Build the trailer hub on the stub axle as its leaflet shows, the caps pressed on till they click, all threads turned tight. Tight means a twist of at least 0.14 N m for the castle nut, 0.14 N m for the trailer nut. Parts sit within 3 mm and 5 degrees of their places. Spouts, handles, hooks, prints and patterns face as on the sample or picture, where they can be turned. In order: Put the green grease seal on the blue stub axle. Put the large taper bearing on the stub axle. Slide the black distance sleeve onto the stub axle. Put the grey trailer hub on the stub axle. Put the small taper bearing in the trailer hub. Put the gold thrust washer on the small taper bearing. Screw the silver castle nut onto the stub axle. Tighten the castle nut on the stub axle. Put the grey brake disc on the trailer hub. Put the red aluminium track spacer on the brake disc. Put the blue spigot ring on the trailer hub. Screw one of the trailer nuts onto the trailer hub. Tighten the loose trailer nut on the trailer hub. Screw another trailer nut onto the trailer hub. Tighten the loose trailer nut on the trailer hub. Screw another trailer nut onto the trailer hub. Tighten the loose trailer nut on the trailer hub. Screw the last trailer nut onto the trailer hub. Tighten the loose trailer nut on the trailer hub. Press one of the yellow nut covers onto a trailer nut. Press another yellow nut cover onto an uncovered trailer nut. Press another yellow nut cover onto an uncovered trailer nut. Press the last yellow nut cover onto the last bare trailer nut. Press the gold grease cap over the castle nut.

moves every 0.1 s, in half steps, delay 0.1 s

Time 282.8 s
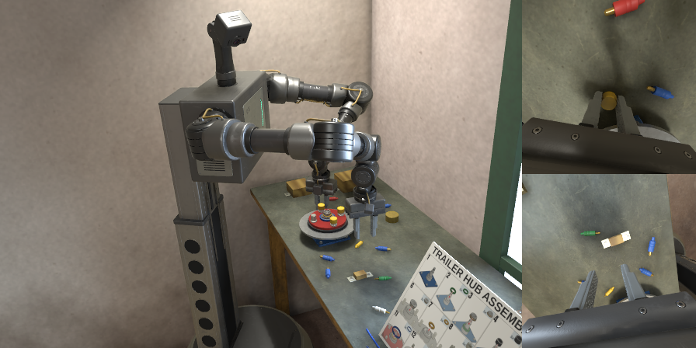C525 R566711568500600499401500483040e538612523 L542735658500600499588500453024e583639695

L456420455502502501500e499426393
L447438434
L446454408502504501500
L459470390
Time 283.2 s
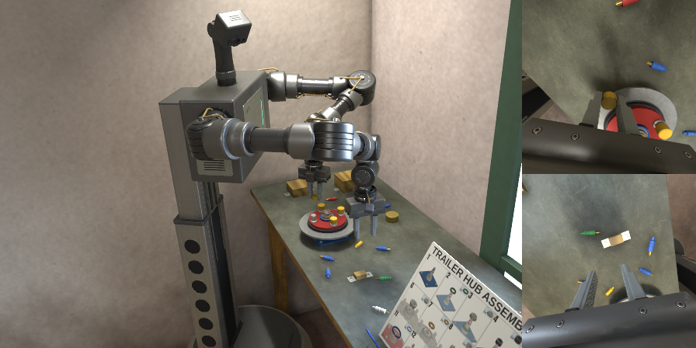C525 R566711568500600499401500483040e538612523 L534719650500600500588500452024e583624676

L480482379500504500500
L500496388
L510510418
L513514452
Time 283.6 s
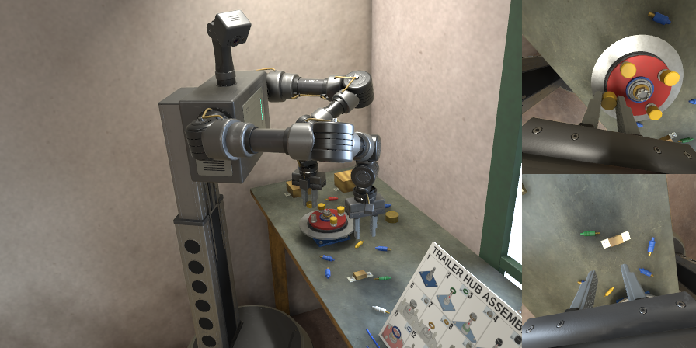C525 R566711567500600499401500483040e538612523 L529715626500600501586501450024e576619654

L509510482
hold
hold
hold
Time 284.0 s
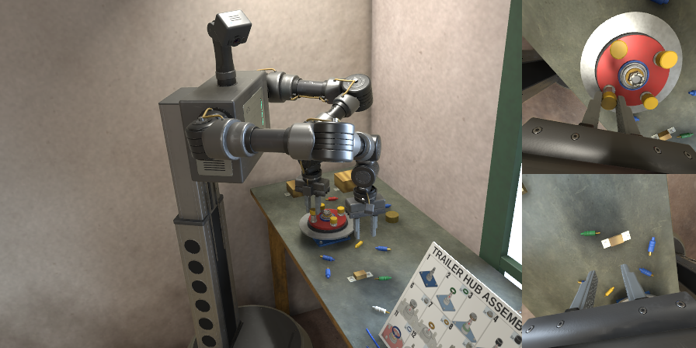C525 R566711568500600499401500483040e538612523 L531717620499600500586501450024e575621652

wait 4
L499500502
hold
hold
hold
